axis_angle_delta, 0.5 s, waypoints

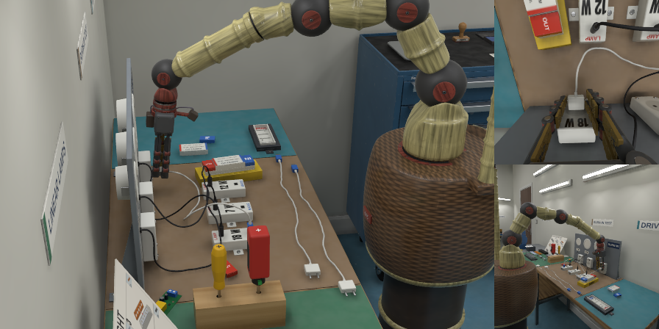R 757 -202 83, 13 0 -99, 1 100 0, 43. Base. Camera 815 1536 982, -16 -87 -46, -98 18 0

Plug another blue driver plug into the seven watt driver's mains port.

position: -4.0 -0.9 8.5; rotation: -0.02 -0.10 -0.99 6.2; gripper: 3.8
base: 0.0 0.0 0.0
